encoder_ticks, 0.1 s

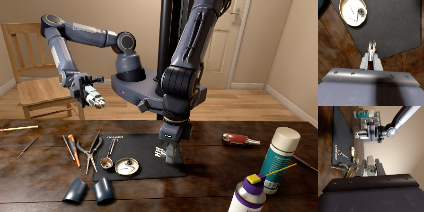R joints 20 68 44 104 83 29 -76, 480 139 129, 17 98 0, 1 -1 100, 26. L joints 18 27 -11 94 -17 51 93, 442 423 44, 0 1 -100, -94 -34 0, 14. Torso joints 404. Camera 842 681 454, -69 -55 -47, -64 76 6
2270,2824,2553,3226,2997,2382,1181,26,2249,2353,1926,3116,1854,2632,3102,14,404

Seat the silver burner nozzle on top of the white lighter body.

2271,2825,2552,3226,2997,2382,1181,0,2209,2318,1941,3109,1818,2682,3119,0,404
